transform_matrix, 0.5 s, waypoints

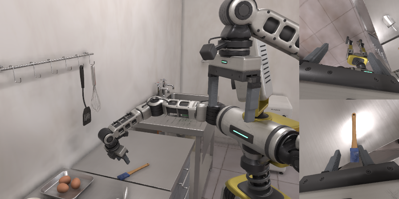R 423 -469 64, -45 -28 -85, -49 87 -3, 49. L 376 223 540, 0 0 -100, 0 -100 0, 110. Camera 760 646 719, -39 -88 -28, -91 40 -1
right matrix: -0.746 -0.490 -0.451 0.423 -0.400 0.871 -0.285 -0.469 0.532 -0.032 -0.846 0.064; gripper: 0.049
left matrix: 1.000 0.001 0.001 0.376 0.001 -1.000 -0.001 0.223 0.001 0.001 -1.000 0.540; gripper: 0.110

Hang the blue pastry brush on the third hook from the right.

right matrix: -0.667 -0.335 -0.665 0.367 -0.234 0.942 -0.239 -0.477 0.707 -0.004 -0.707 0.030
left matrix: 1.000 0.001 0.001 0.376 0.001 -1.000 -0.001 0.222 0.001 0.001 -1.000 0.540
